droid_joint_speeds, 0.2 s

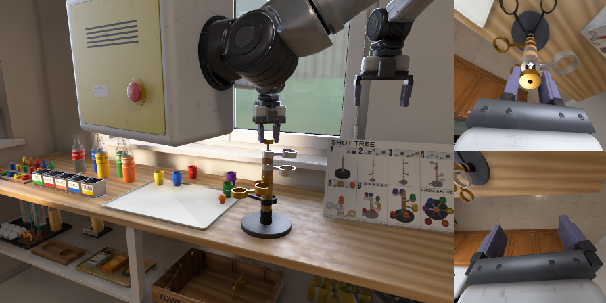R joints -21 125 16 124 114 -65 20, 398 -364 1238, 0 0 -100, 34 -94 0, 94. L joints 86 11 -95 106 85 -85 136, 412 -51 1107, -1 0 -100, 66 -75 0, 35. Torso joints 559. Base. Camera -432 -508 1294, 78 58 -23, 59 -81 0

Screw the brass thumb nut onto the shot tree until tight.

[0.00, 0.00, 0.00, 0.00, 0.00, 0.00, 0.00, 0.00, -0.04, 0.00, -0.03, -0.01, -0.05, 0.02, 0.00, 0.68, 0.000, 0.000, 0.000, 0.00]
